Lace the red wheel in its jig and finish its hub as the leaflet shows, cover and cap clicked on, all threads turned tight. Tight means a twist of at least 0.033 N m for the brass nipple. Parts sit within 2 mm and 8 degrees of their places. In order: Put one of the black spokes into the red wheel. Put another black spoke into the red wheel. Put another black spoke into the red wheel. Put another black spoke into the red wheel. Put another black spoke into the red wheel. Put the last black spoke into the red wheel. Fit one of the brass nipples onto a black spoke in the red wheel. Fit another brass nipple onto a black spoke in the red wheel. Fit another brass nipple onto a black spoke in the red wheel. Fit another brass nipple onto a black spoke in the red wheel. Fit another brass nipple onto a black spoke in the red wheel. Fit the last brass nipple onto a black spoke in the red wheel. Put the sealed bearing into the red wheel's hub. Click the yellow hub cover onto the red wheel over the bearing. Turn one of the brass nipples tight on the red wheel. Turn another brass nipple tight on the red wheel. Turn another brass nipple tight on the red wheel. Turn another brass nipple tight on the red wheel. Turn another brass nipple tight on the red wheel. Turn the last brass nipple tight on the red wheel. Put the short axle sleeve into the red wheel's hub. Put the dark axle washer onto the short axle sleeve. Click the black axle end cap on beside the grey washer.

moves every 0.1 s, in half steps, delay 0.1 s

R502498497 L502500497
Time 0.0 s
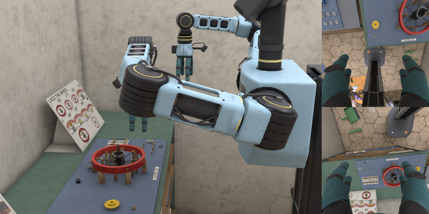C517 R523573594500600500482500402112t519434631i519566631m481566631r481434631e599530592 L486586495500600500518500598112t519566631i519434631m481434631r481566631e493543420

B500498501
B500492505
B501484511
L502498504 B501476516
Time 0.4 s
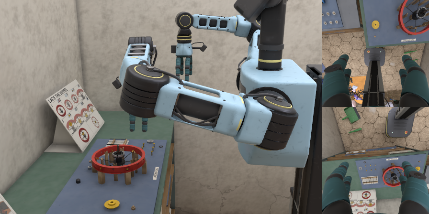C517 R522573594500600500483500401112t519434631i519566631m481566631r481434631e598530594 L486586496500600500517500599112t519566631i519434631m481434631r481566631e493543421

B501468520
B502462525
B502456529
B502451532
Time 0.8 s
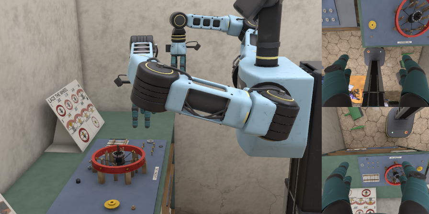C517 R515573607500600500491500400112t519434631i519566631m481566631r481434631e590530612 L487586506500600500509500600112t519566631i519434631m481434631r481566631e500543431

B503446535
B504443537
B504441538
B503440539
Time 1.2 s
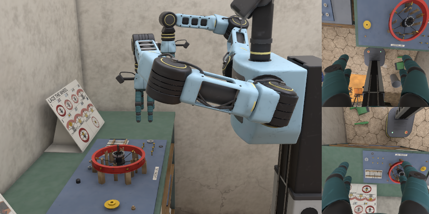C517 R503573622500600500502500400112t519434631i519566631m481566631r481434631e577530636 L486586519500600500498500600112t519566631i519434631m481434631r481566631e508543446

B503440539
B504442538
B504444537
B503447535
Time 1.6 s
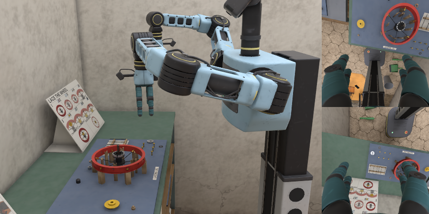C517 R491573636500600500512500401112t519434631i519566631m481566631r481434631e565530654 L484586531500600500488500599112t519566631i519434631m481434631r481566631e512543459

B502452531
R504498498 B502457528
B502463524
B501470520
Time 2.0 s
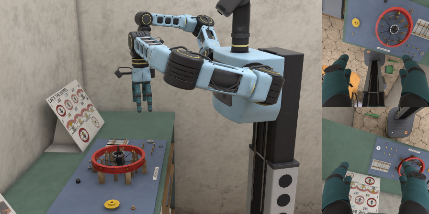C517 R477573647500600500522500402112t519434631i519566631m481566631r481434631e547530675 L481586543500600500478500598112t519566631i519434631m481434631r481566631e517543475

B501478515
B500485510
hold
hold
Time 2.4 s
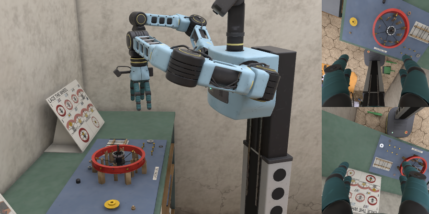C517 R472573650500600500525500403112t519434631i519566631m481566631r481434631e542530681 L480586546500600500475500597112t519566631i519434631m481434631r481566631e518543479

hold
hold
hold
hold
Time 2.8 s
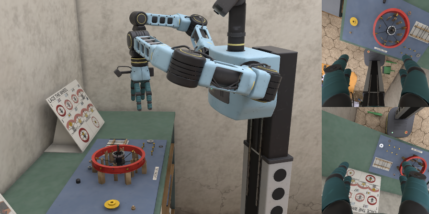C517 R473573650500600500525500403112t519434631i519566631m481566631r481434631e542530681 L481586545500600500475500597112t519566631i519434631m481434631r481566631e518543480

hold
hold
hold
R504502498 L504502498
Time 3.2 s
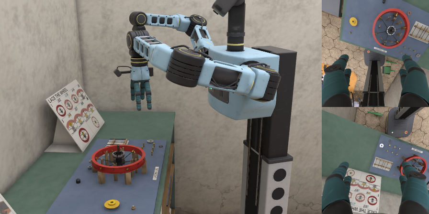C517 R473573650500600500525500403112t519434631i519566631m481566631r481434631e542530681 L480586546500600500475500597112t519566631i519434631m481434631r481566631e518543480

R503514499e497516501 L503514499e499516502
R503532499e497532501 L503532499e499532502
R503546499e497546501 L503548499e499548502
R503552499e497552501 L501554498e499552502
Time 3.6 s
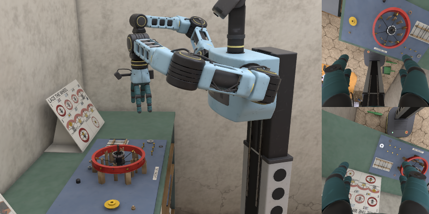C517 R473577650500600500525500403112t519434631i519566631m481566631r481434631e542532681 L480590546500600500475500597112t519566631i519434631m481434631r481566631e518545480

R504550498e498552499 L502550497e499552502
R504536498e498542499 L504536498e501542503
hold
hold
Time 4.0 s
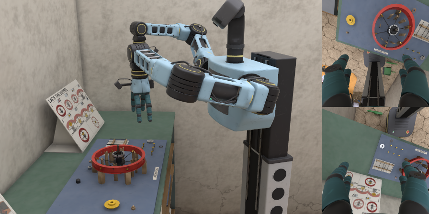C517 R473585650500600500525500403112t519434631i519566631m481566631r481434631e542542681 L480598546500600500475500597112t519566631i519434631m481434631r481566631e518555480

hold
hold
hold
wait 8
Rt500509500i500491500m500491500r500509500 L517500473
